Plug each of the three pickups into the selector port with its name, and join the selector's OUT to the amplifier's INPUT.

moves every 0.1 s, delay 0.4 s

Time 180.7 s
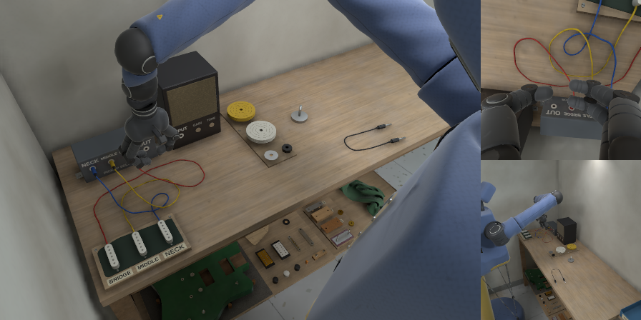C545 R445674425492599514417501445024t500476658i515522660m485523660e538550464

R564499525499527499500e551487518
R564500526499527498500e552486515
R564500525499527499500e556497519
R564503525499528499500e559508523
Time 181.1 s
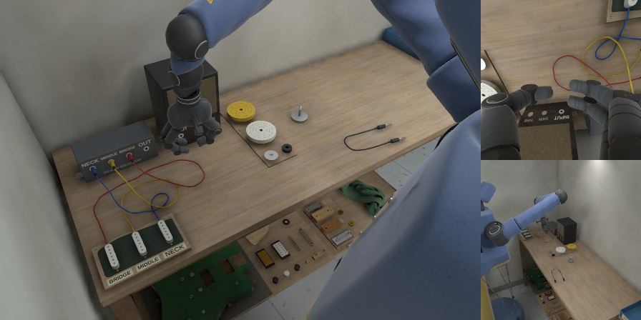C545 R472670432496599514404500472024t500476658i515522660m485523660e559543474

R564505526499528499500e562512522
R564507526499527499500e563514519
R564509525499526499500e565516517
R563511524499525499500e567518514
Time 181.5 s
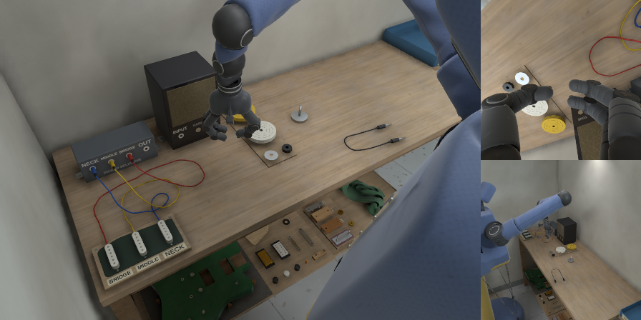C545 R499670443501599513400499510024t500476658i515522660m485523660e581539482

R562514524500523499500e567522511
R562516524500520500500e570525507
R559517523500517500500e569527504
R553518520500513499500e562527502
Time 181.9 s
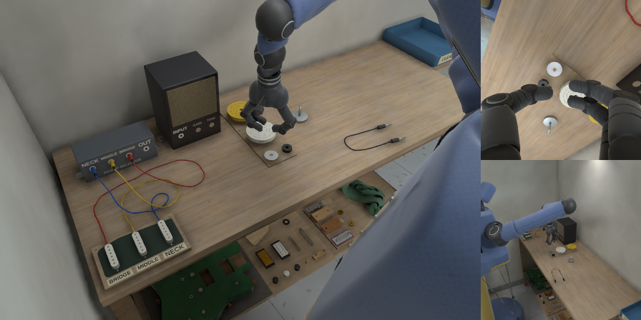C545 R526673454505599510412500547024t500476658i515522660m485523660e609544490

R543517516500508499500e548524499
R531514512501504499500
R518508507
R508503501
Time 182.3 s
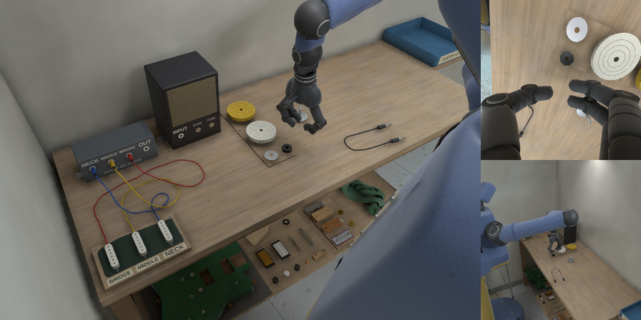C545 R552680464507600507430500571024t500476658i515522660m485523660e638553493

R501500499
hold
hold
hold
